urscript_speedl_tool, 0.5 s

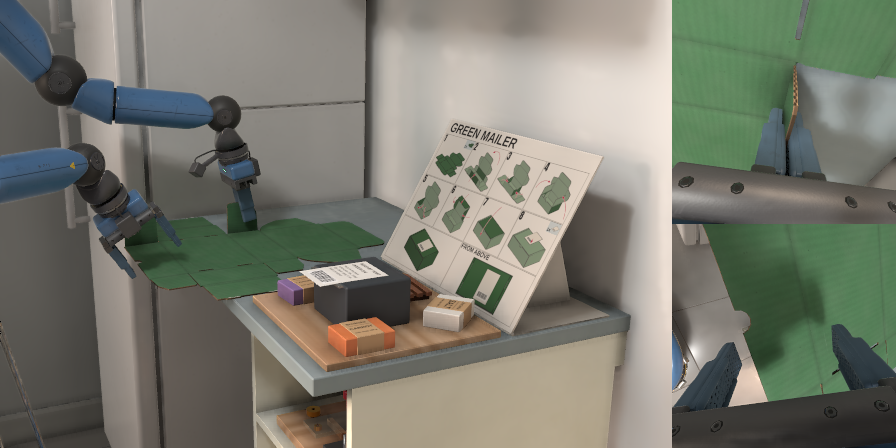R -344 486 1537, 43 84 34, 80 -52 29, 92. L -188 469 1771, 19 98 9, -43 0 90, 7. Base. Camera 1350, 0 27 96, 100 0 0

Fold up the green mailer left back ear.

speedl(in_tool([0.012, 0.104, -0.031, 0.11, 0.04, 0.02]), a=5) # right
rq_move(7) # right
speedl(in_tool([0.000, 0.000, 0.000, 0.00, 0.00, 0.00]), a=5) # left
rq_move(254) # left
set_base([0.000, 0.000, 0.000])
